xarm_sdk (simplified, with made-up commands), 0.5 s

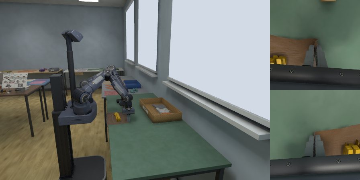R 474 -164 18, 0 0 -100, -100 -1 0, 2. L 470 76 18, 0 0 -100, 100 1 0, 5. Base. Camera 260 -1587 688, 19 95 -25, 98 -19 0
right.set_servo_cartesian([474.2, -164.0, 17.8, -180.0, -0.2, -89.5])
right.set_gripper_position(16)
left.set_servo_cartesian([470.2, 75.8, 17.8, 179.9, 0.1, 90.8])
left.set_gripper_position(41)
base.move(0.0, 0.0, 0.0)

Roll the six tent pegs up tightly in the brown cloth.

right.set_servo_cartesian([477.0, -164.5, 17.3, -179.9, -0.1, -89.5])
right.set_gripper_position(18)
left.set_servo_cartesian([472.7, 75.8, 16.8, 179.9, 0.1, 90.8])
left.set_gripper_position(32)
